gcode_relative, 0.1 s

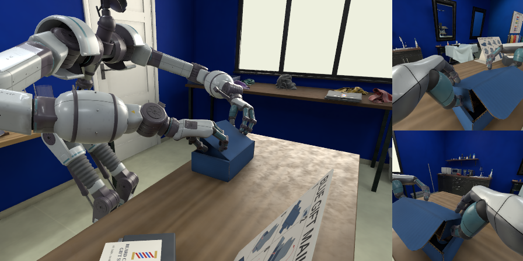R 673 -222 118, 28 56 -78, 94 2 35, 41, tips 22 27 153, 30 89 155, 6 88 154. L 734 -12 116, -6 -61 -79, -79 52 -34, 41, tips 20 -27 153, 30 -87 154, 6 -91 155. Base. Camera 853 -1024 461, -27 90 -33, 96 29 1

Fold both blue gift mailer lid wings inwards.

T1 G91 G1 X0.0 Y0.0 Z0.0 A0.0 B0.0 C0.0 S26.4
T2 G91 G1 X0.0 Y0.0 Z0.0 A0.0 B0.0 C0.0 S40.3
